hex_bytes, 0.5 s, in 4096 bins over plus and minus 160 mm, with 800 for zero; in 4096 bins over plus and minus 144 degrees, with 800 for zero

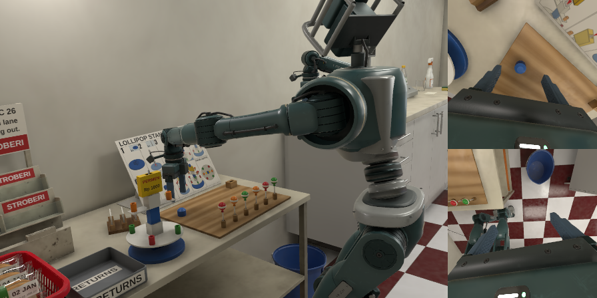R 345 247 1610, 0 100 0, 53 0 85, 110. L -193 475 1318, 1 100 0, 30 0 95, 84. Base. Camera 565, -1 24 97, 100 6 0

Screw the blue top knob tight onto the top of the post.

8008008008008008000007B77F68187FF7FF7F93B6800800800
